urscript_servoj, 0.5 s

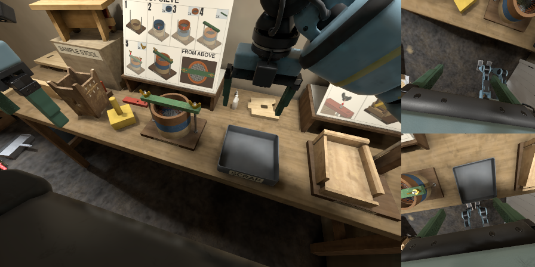R joints 120 9 -65 85 -93 114 -105, 507 -16 1010, 0 0 -100, 0 -100 0, 110. L joints 42 111 14 130 122 -95 42, 321 376 1050, 0 0 -100, 0 -100 0, 110. Torso joints 355. Base. Camera 205 20 1250, 60 17 -78, 28 -96 0
servoj([2.0901, 0.1632, -1.1391, 1.4916, -1.6265, 1.9960, -1.8294]) # right
rq_move(0) # right
servoj([0.7345, 1.9357, 0.2382, 2.2652, 2.1308, -1.6599, 0.7275]) # left
rq_move(0) # left
set_torso([0.355])
set_base([0.000, 0.000, 0.0000])

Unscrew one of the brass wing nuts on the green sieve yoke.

servoj([0.7364, 1.9340, 0.2369, 2.2653, 2.1306, -1.6612, 0.7274]) # left
set_base([0.028, 0.076, -0.0574])
